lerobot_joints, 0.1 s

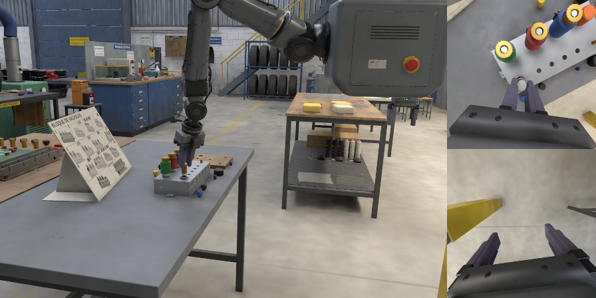R joints 102 44 -115 93 -73 7 139, 518 -289 205, 0 0 -100, 0 100 0, 94. L joints 34 125 -113 122 1 -11 -62, 63 618 116, 21 20 -96, 68 -74 0, 19. Torso joints 527. Base. Camera -1269 420 485, 97 5 -23, 5 -100 2
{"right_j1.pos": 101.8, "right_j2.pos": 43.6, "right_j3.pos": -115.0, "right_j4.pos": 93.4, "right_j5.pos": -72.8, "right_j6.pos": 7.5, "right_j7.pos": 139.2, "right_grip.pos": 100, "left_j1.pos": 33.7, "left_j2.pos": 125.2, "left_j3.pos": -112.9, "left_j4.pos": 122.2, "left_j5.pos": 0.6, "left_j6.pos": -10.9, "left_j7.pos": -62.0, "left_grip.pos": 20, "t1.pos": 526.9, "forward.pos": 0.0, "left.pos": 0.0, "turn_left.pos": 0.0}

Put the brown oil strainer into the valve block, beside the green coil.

{"right_j1.pos": 101.8, "right_j2.pos": 43.6, "right_j3.pos": -115.0, "right_j4.pos": 93.4, "right_j5.pos": -72.8, "right_j6.pos": 7.5, "right_j7.pos": 139.2, "right_grip.pos": 100, "left_j1.pos": 33.8, "left_j2.pos": 124.6, "left_j3.pos": -113.4, "left_j4.pos": 121.8, "left_j5.pos": 1.0, "left_j6.pos": -11.1, "left_j7.pos": -62.0, "left_grip.pos": 14, "t1.pos": 526.9, "forward.pos": -0.2, "left.pos": 0.0, "turn_left.pos": 0.0}
